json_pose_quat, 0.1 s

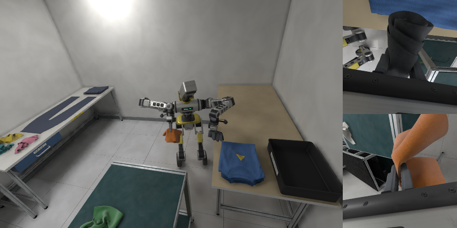R 467 -159 1066, 61 -6 -79, -79 9 -61, 8. L 515 195 1017, 5 -1 -100, 94 -35 5, 35. Base. Camera 1527 -13 1913, -84 -9 -54, -3 99 -13
{"right": {"position": [0.467, -0.159, 1.066], "rotation": [0.217, -0.631, 0.706, -0.240], "gripper": 0.008}, "left": {"position": [0.515, 0.195, 1.017], "rotation": [0.019, 0.820, 0.572, 0.018], "gripper": 0.035}, "base": [0.000, 0.000, 0.000]}

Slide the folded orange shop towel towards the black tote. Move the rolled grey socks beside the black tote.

{"right": {"position": [0.467, -0.159, 1.067], "rotation": [0.217, -0.629, 0.707, -0.239], "gripper": 0.006}, "base": [0.001, 0.000, 0.000]}
